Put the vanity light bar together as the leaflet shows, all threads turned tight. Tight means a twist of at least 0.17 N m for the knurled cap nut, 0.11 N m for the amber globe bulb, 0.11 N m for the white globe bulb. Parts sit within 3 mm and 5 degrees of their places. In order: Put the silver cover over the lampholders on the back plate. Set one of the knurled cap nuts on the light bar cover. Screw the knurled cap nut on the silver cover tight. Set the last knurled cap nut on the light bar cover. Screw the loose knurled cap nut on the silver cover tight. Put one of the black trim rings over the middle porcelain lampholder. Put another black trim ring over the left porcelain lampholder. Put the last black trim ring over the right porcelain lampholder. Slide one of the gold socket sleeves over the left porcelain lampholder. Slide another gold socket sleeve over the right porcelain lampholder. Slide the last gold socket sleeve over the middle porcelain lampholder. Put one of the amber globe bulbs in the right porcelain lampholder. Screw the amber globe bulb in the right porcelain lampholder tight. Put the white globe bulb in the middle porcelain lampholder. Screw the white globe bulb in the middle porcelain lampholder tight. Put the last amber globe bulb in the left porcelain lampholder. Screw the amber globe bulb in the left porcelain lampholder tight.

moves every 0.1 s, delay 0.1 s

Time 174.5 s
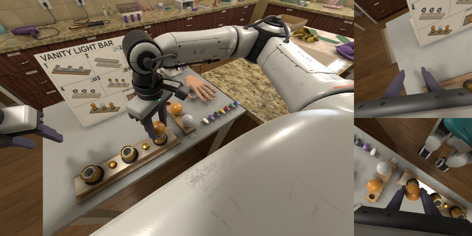C552 R484596310500600500439500421051e554534336 L400589297477594525592513536057e376538217 E468552

R500500501500555500500
R500500501500555500500
R500501501500554500500
R500501502501554500500e500495500
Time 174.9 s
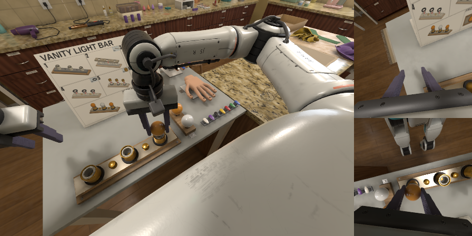C552 R483596310500600500400500492051e554534336 L400589297477594525592513536057e376538217 E468552

R500501502501555500500
R501501501500555500500
R501500501500555501500
R501500501500554500500
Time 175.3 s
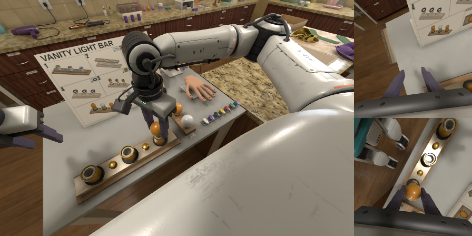C552 R483596310500600500426500567051e554533336 L400589297477594525592513536057e376538217 E468552

R501501501501554500500
R501501501501555500500e501496500
R501501501500555500500
R501500501501554500500
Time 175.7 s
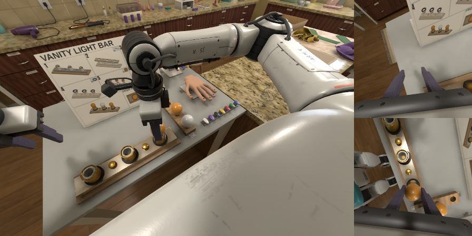C552 R483596310500600500488500599051e554532336 L400589297477594525592513536057e376538217 E468552

R501500501501554500500
R501500501501555500500
R501500501501555500500e501495500
R501501501500554500500
